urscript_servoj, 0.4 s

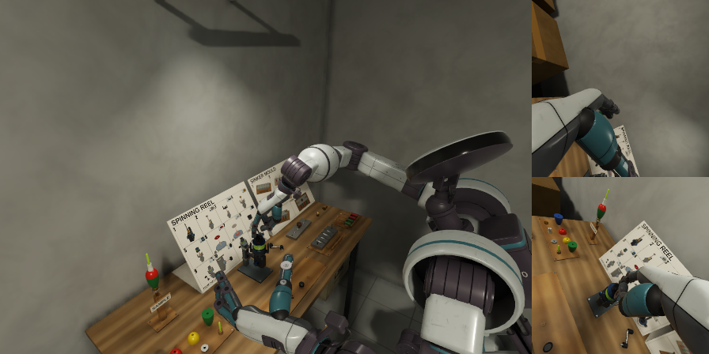R joints 134 19 -82 106 77 -86 58, 663 146 204, -13 -12 -98, 86 48 -17, 0, tips 44 96 117, 42 138 149, 7 49 80. L joints 29 43 74 134 89 -75 100, 450 531 409, 68 -72 12, -72 -65 24, 119, tips 21 14 152, 30 -130 154, 6 -130 154. Torso joints 293. Base. Camera 170 866 817, 54 -73 -41, -81 -58 -3
servoj([2.3445, 0.3359, -1.4312, 1.8534, 1.3387, -1.4956, 1.0056]) # right
rq_move(255) # right
set_thumb([0.044, 0.096, 0.117]) # right
set_index([0.042, 0.138, 0.149]) # right
set_middle([0.007, 0.049, 0.080]) # right
servoj([0.5093, 0.7472, 1.2857, 2.3461, 1.5607, -1.3121, 1.7513]) # left
rq_move(0) # left
set_thumb([0.021, 0.014, 0.152]) # left
set_index([0.030, -0.130, 0.154]) # left
set_middle([0.006, -0.130, 0.154]) # left
set_torso([0.293])
set_base([0.000, 0.000, 0.0000])

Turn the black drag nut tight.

servoj([2.3410, 0.3801, -1.4224, 1.9041, 1.3418, -1.5076, 1.0156]) # right
set_index([0.039, 0.138, 0.149]) # right
set_middle([0.007, 0.049, 0.081]) # right
set_thumb([0.021, 0.013, 0.152]) # left
set_base([0.000, 0.000, -0.0001])
